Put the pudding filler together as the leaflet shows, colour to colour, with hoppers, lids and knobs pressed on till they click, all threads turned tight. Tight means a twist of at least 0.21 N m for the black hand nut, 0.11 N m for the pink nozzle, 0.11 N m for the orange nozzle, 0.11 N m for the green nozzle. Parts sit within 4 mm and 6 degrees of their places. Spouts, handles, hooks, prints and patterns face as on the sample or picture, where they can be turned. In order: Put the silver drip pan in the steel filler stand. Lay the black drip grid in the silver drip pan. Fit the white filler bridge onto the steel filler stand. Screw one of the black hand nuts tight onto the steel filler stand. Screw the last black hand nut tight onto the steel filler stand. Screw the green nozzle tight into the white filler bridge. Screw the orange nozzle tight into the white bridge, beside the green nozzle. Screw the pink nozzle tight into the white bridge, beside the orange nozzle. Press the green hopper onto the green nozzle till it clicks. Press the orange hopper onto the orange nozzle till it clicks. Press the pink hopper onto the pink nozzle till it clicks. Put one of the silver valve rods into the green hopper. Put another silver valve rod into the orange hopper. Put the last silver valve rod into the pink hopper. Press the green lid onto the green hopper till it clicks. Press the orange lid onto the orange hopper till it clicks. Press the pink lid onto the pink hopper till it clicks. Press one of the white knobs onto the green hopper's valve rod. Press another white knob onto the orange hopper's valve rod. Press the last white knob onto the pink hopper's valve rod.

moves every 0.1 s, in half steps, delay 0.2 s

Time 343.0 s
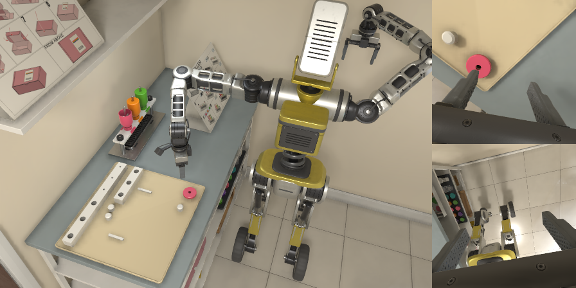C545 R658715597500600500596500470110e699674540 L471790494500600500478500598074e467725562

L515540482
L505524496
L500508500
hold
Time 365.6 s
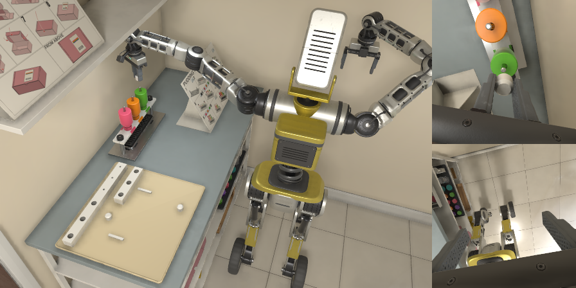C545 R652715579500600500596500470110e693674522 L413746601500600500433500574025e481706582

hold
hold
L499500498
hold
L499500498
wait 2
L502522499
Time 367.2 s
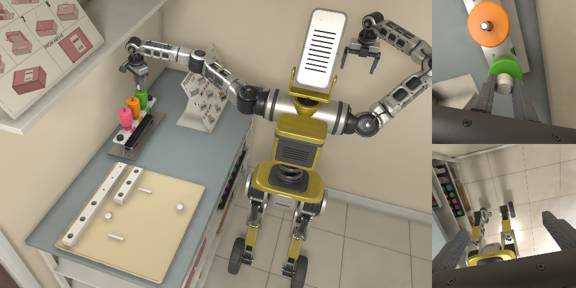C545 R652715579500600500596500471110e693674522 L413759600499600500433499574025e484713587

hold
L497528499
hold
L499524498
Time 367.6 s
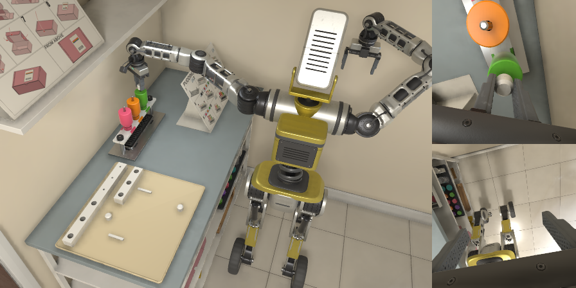C545 R652716578500600500596500470110e693674522 L413759600498600500433498574025e484714587

L497514499
L497506499
L499504498
L501504497499500498513
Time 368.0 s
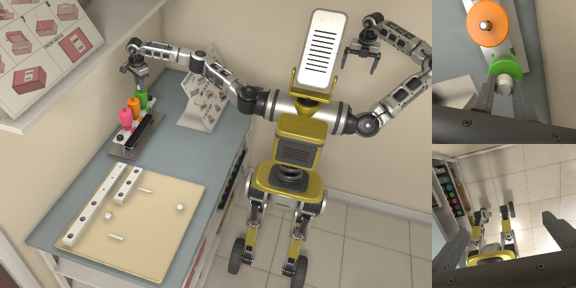C545 R652715579500600500596500470110e693674522 L413759600499600500433499574025e484714587

hold
hold
hold
L500496500
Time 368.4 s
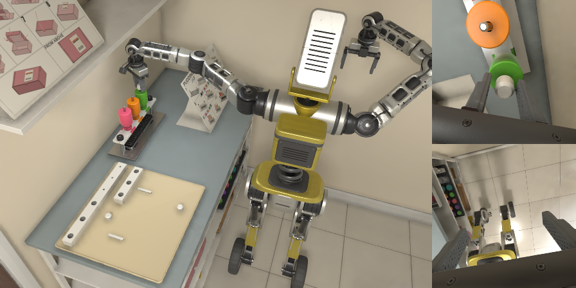C545 R652715579500600500596500471110e693674522 L413760600500600500433500574038e484714587

L498476501
L499454496500500500506
L495438479
L487436458500498500500
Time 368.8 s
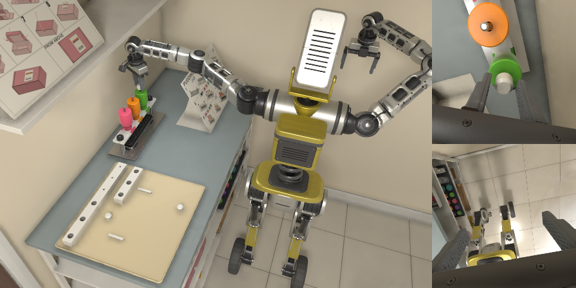C545 R652715579500600500596500471110e693674522 L413756600500600500433500574040e483713586

L480464431500496500500e486476478
L477498417500496500500e483494483
L479512429500496500500e486504486
L485510452e490504489
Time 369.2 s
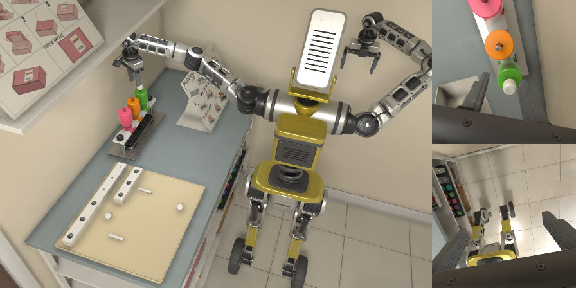C545 R652715579500600500596500471110e693674522 L409747586500600500431500572044e480707581

L493504475
hold
hold
hold
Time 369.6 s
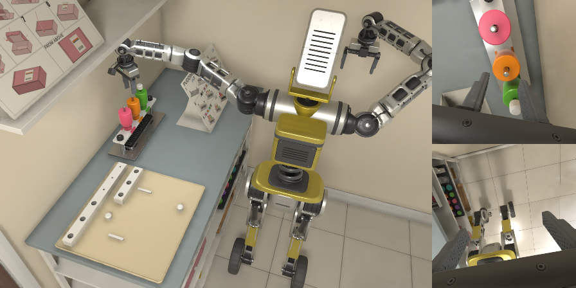C545 R652715579500600500596500470110e693674522 L407748580500600500430500572044e478708579

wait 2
B500500507
L500502500500498500500 B500500518
B500500531
R498500501 L499502496 B500500542
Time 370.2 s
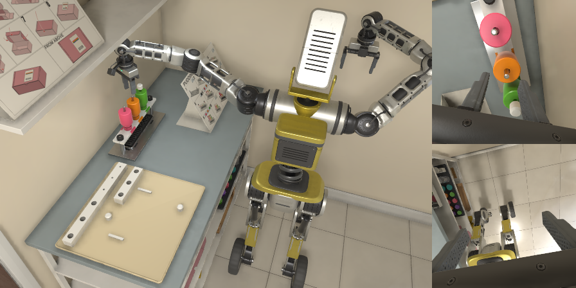C545 R651715580500600500596500472110e693674522 L406748577500600500429500571044e478708579

R498500501 L499500496 B500500553
R498500501 B500500562
L498500498 B500500568
B500500572
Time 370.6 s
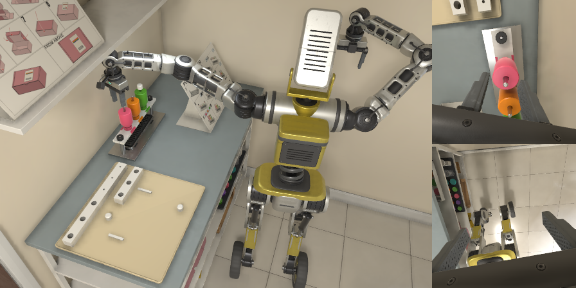C545 R639715588500600500599500485110e690674536 L398748552500600500420500560044e469708565

B500500575
R500500500 B500500576
B500500573
B500500568
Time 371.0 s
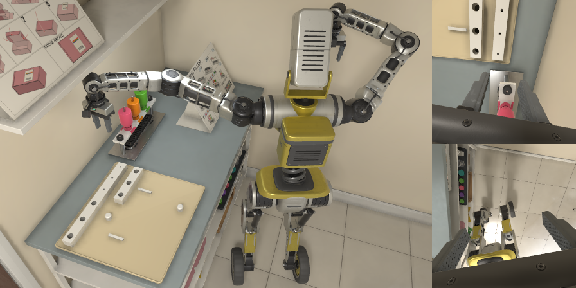C545 R616715600500600500599500511110e677674564 L392748503500600500407500538044e457708531

B500500562
B500500553
B500500543
L501500502 B500500532
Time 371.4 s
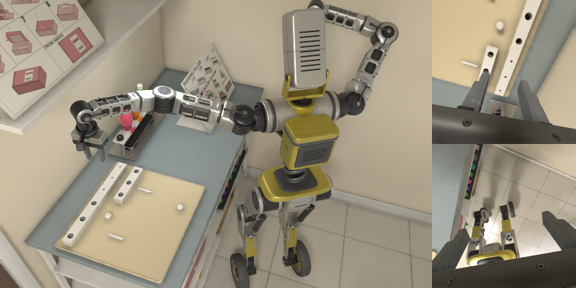C545 R597715604500600500596500529110e664674580 L395748467500600500402500519044e454708506

R502500501 B500500520
L499500504
R502500501 L499500504
hold
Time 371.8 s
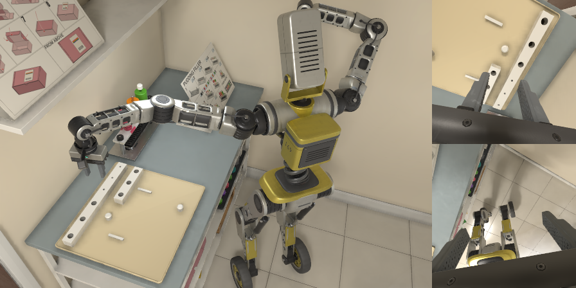C545 R591715605500600500593500536110e659674585 L398748454500600500401500513044e454708498

hold
hold
L500524500
L500550500
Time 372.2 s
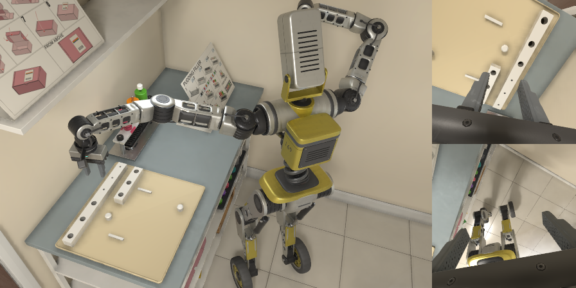C545 R591715605500600500593500536110e659674585 L398748455500600500401500513044e454708499

L499576497
L499594497
L501602498
L501600498
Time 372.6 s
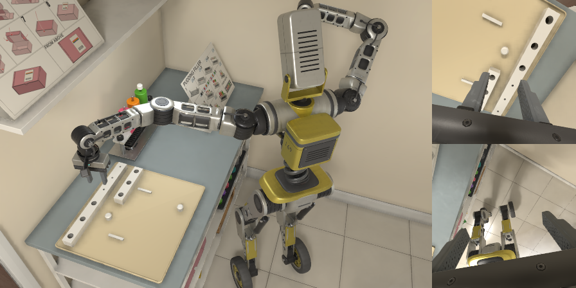C545 R591715605500600500593500536110e659674585 L398764455500600500401500513044e453714501

L501594498e497528497
L501590498e498522493
L500586500
L499582502
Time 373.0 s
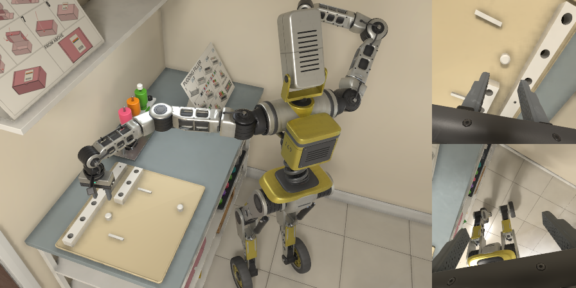C545 R591715605500600500593500536110e659674585 L398785454500600500401500513044e453721501

L500566500
L500548500
L500524500
hold
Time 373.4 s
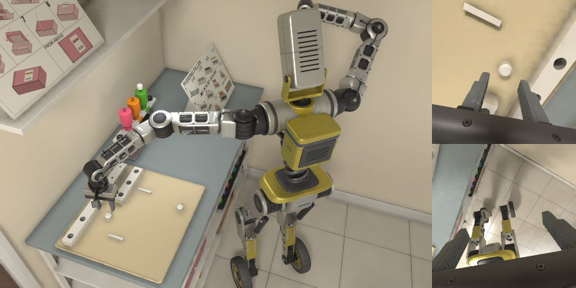C545 R591715605500600500593500536110e659674585 L398800454500600500401500513044e453727498

L500500500
hold
L499502502
L497516501
L497534501
L498548499
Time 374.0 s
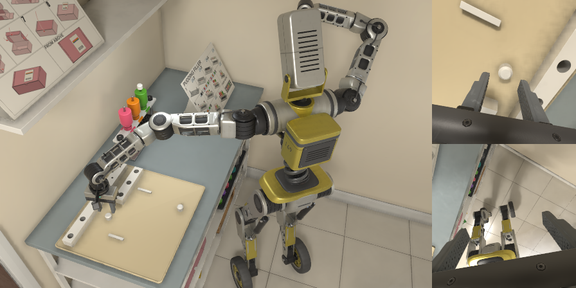C545 R591715605500600500593500536110e659674585 L398801455500600500401500513044e453728498

L497550501
L497540501
L500526500
L501512498
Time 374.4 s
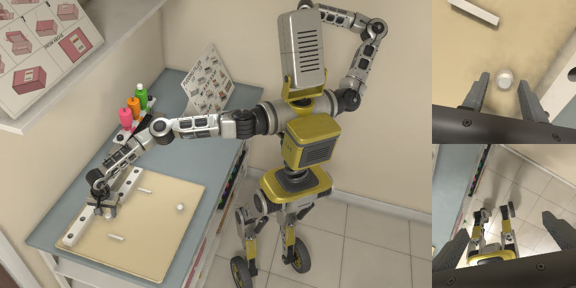C545 R591715605500600500593500536110e659674585 L398811455500600500401500513044e454734494

hold
hold
hold
hold
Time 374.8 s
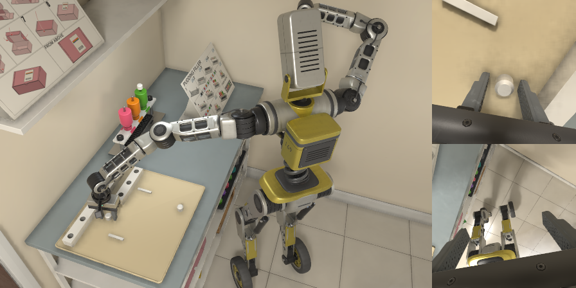C545 R591715605500600500593500536110e659674585 L398814455500600500401500513044e454735493

hold
L499502502
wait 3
L500500500500500500460
L500500500500500500460
L500500500500500500461
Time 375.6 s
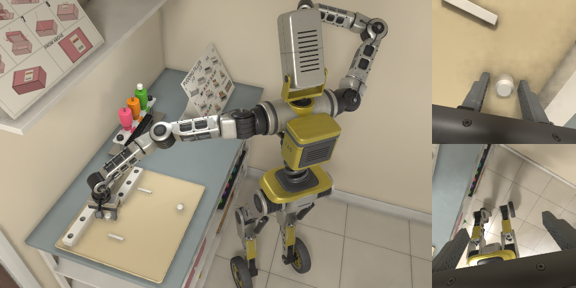C545 R591715605500600500593500536110e659674585 L397814455500600500401500513044e454735493

hold
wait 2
L499488502
L499470502
L499446508
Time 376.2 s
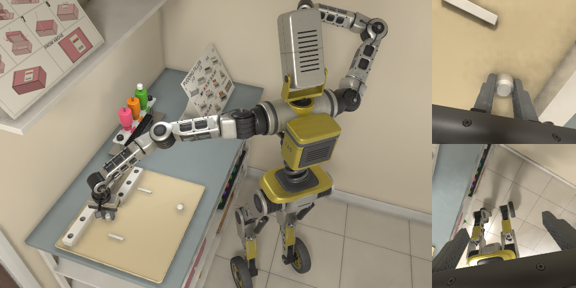C545 R591715605500600500593500536110e659674585 L397814455500600500401500513025e454735493

L497422516e494454532
L495410528
L494410536
L492410542
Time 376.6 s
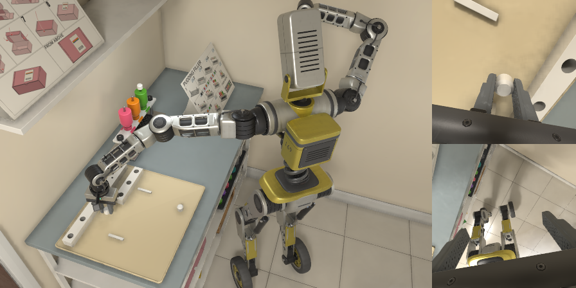C545 R591715605500600500593500536110e659674585 L397800457499600500401499513025e453726501

L492410542
L492412544
L490412543
L490412543e507458517
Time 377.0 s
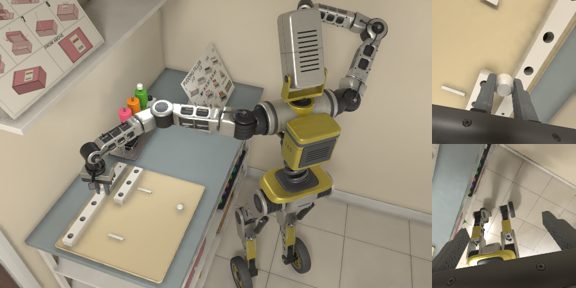C545 R591715605500600500593500536110e659674585 L396783465499600500401499513025e454720508

L492412544e506458513
L492414542e508462509
L492416542e509462505
L492428535
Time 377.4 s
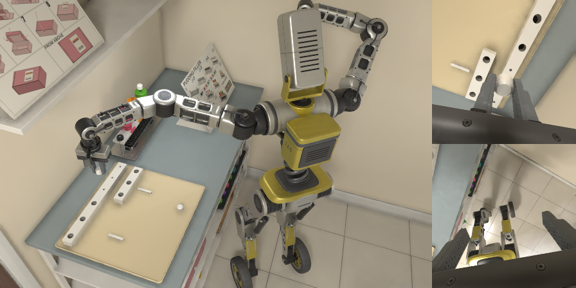C545 R591715605500600500593500536110e659674585 L394763474500600500401500513025e455711512

L496450526
L497472514
hold
hold
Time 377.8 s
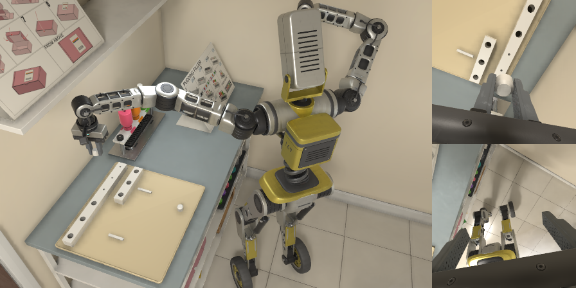C545 R591715605500600500593500536110e659674585 L392747482500600500401500513025e457704512

hold
L500500500
B500500496
B500500486
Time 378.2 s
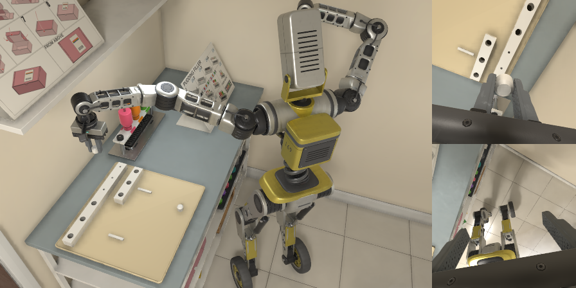C545 R591715605500600500593500536110e659674585 L392747483500600500401500513025e457704512

B500500473
R502500501 L501500504 B500500459
B500500447
R502500500 B500500437
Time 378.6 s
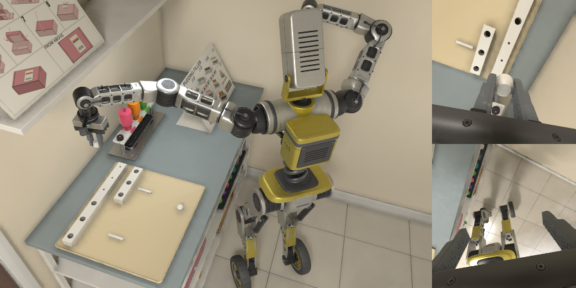C545 R599715604500600500596500528110e665674579 L391747497500600500402500520025e458704522

L500498502 B500500431
R502500500 B500500428
B500500428
B500500432
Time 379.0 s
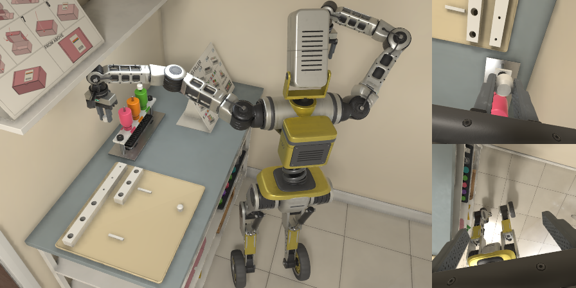C545 R619715599500600500600500508110e679674561 L394746537500600500408500540025e464704547

B500500438
B500500447
B500500459
L500502498 B500500472
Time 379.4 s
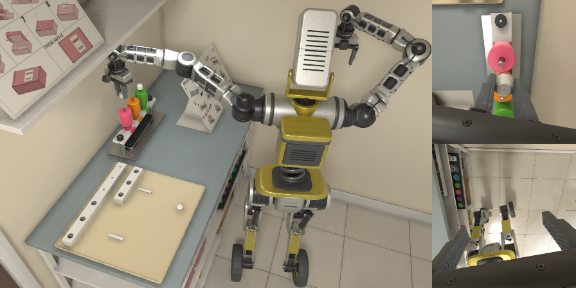C545 R635715591500600500600500491110e687674546 L402746570500600500417500555025e472704565

R498500500 L497502496 B500500486
R496500501 L497500496
hold
hold
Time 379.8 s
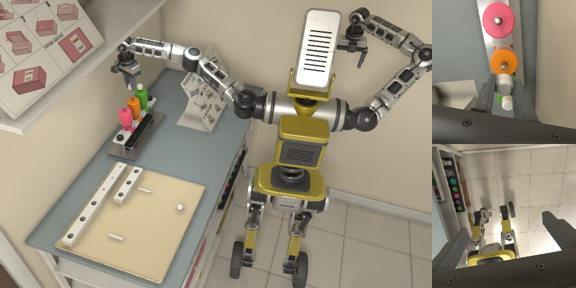C545 R641715587500600500599500484110e690674536 L407746582500600500421500561025e478704575

hold
L500500498
hold
L500500498
hold
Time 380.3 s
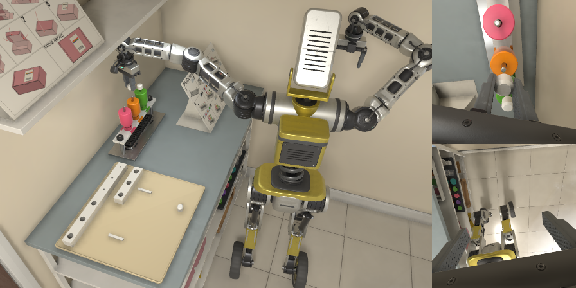C545 R641715587500600500599500484110e690674537 L407746582500600500421500561025e478704575

hold
L500516500
L502534500
L502544502
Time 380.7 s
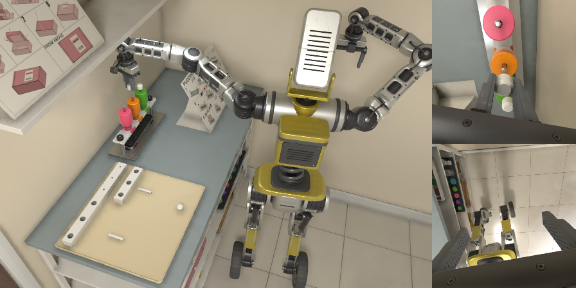C545 R641715587500600500599500484110e690674537 L407747581500600500421500561025e478704575

L502544502
L500536500
L500524500
L498512500
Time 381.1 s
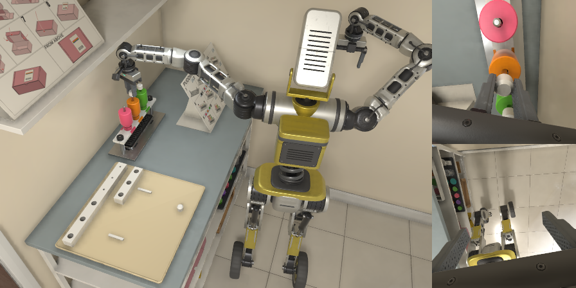C545 R641715587500600500599500484110e690674537 L407757582500600500421500561025e479709578

hold
L500500500
hold
hold
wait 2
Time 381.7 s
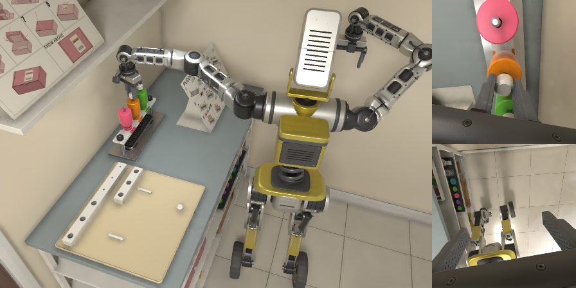C545 R641715587500600500599500484110e690674537 L407758582500600500421500561025e479710578

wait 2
L498508500
L498516500
L500520500
L500526500
L498528500
hold
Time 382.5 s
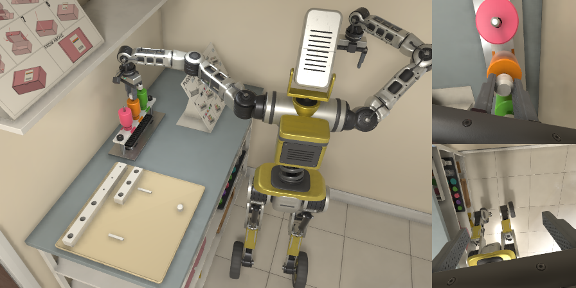C545 R641715587500600500599500484110e690674537 L407759582499600500421499561025e479711578

hold
L496516501
L496506501
L498504500
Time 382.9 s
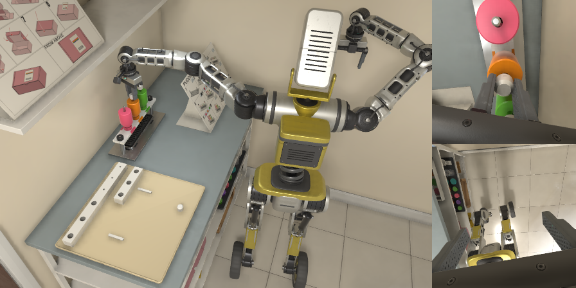C545 R641715587500600500599500484110e690674537 L407759582499600500421499561025e479711578

L500504500500500498513
hold
hold
hold
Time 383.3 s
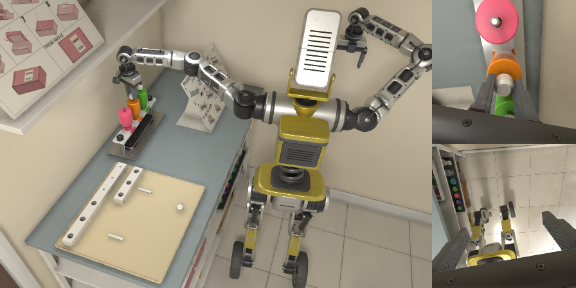C545 R641715587500600500599500484110e690674537 L407760582500600500421500561038e479711578

L500496498
L500478500
L501456504500500500534
L506446519
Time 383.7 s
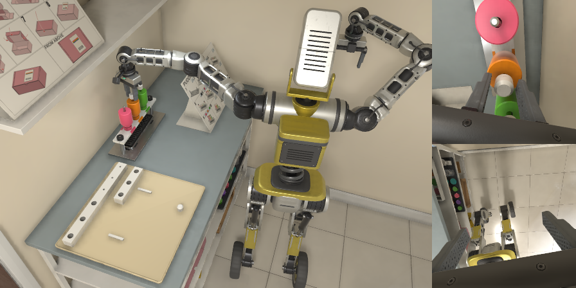C545 R641715587500600500599500484110e690674537 L407759582500600500421500561038e479711578

L514452540e508472498
L521476563
L524500575
L522510565
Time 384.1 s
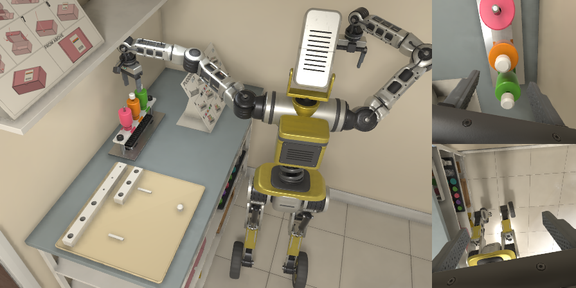C545 R641715587500600500599500484110e690674537 L409749588500600500421500561072e479706577

L516508546
L507502523
L502500508
hold
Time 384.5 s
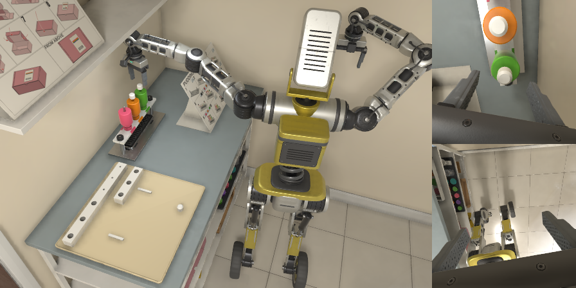C545 R641715587500600500599500484110e690674537 L413750600500600500421500561072e481707579

hold
L500522500
L500546500
L498558502
L498558502
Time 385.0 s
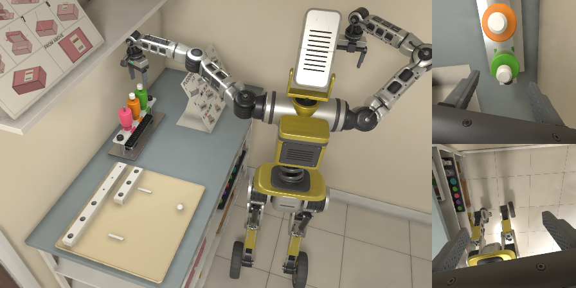C545 R641715587500600500599500484110e690674537 L413752600500600500421500561072e481708579

L500546500
L500532500e507512505
L500516500e504500501
hold
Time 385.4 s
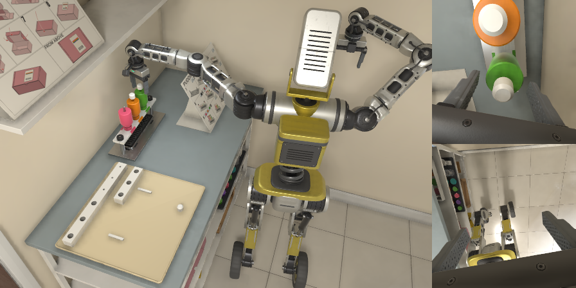C545 R641715587500600500599500484110e690674537 L413764601500600500421500561072e483715582

hold
hold
L500500500500500500460
L500500500500500500460
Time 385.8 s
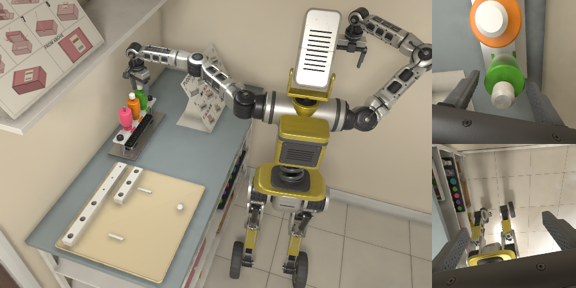C545 R641715587500600500599500484110e690674537 L413766601500600500421500561072e483714582

L500500500500500500460
L500500498500500500490
L500500500500500500490
L500500500500500500490
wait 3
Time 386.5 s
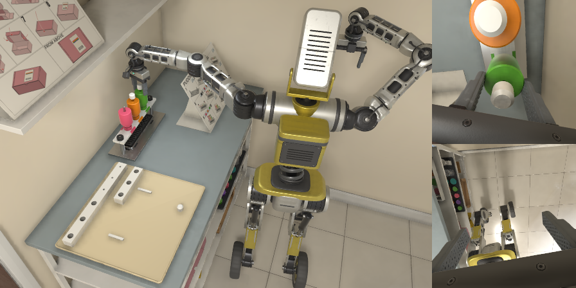C545 R641715587500600500599500484110e690674537 L413766601500600500421500561055e483714582

hold
L502496500
L502492500
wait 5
L502496500
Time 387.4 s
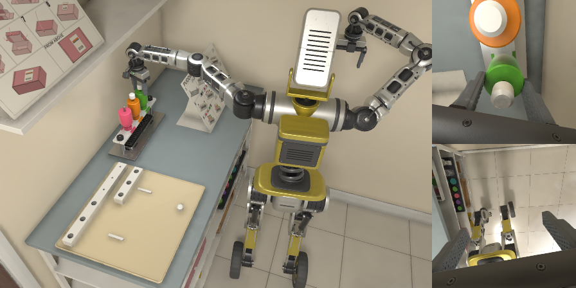C545 R640715588500600500599500484110e690674537 L413766601500600500421500561055e483714582

L502500500
hold
L500500500500500500513
hold
hold
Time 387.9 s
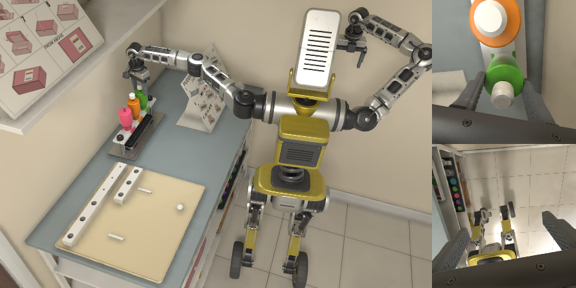C545 R641715587500600500599500484110e690674537 L413766601500600500421500561055e483714582

hold
L500496498
L500476498
L502452500
L501424496
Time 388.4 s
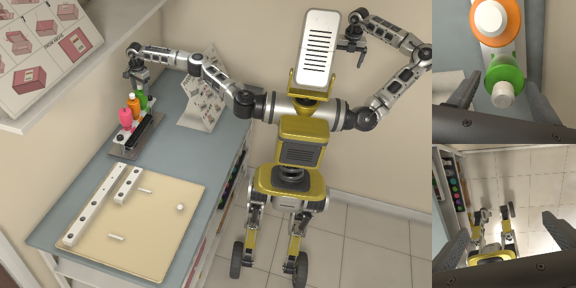C545 R641715587500600500599500484110e690674537 L413765601500600500421500561068e483713582

L505410487
L516434458
L529466431e547474529
L537494415e552484534
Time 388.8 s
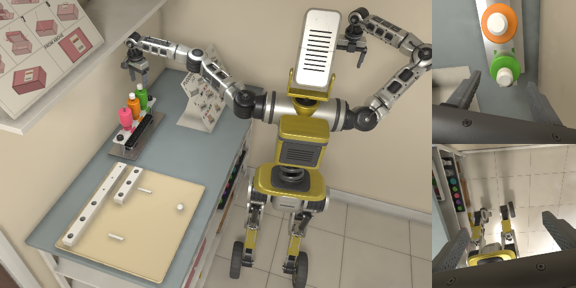C545 R641715587500600500599500484110e690674537 L414748598500600500421500561068e484705581

L542512406
L541524402
L541530402500500498476
L539536402
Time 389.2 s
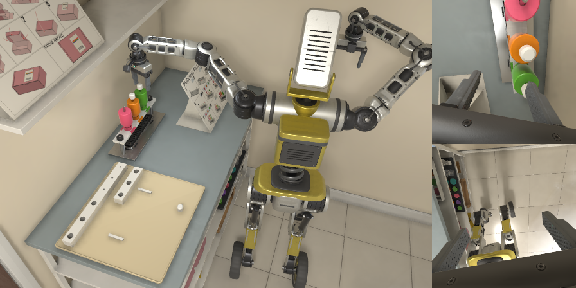C545 R641715587500600500599500484110e690674537 L422748579500600501421499561068e494704588

L539540404
L540542406e503508504
L540542406e496506499
L538542406498500500500e486504493
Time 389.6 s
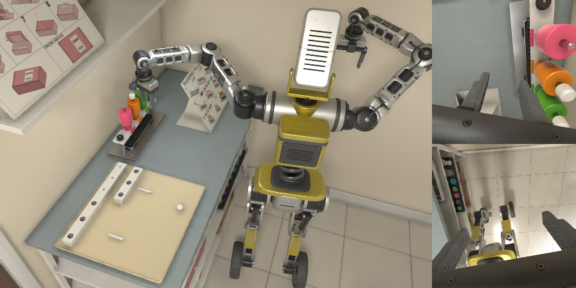C545 R641715587500600500599500484110e690674537 L429754561500600501421499561044e495706589

L538542406
L538540406
L538540406
L538540408
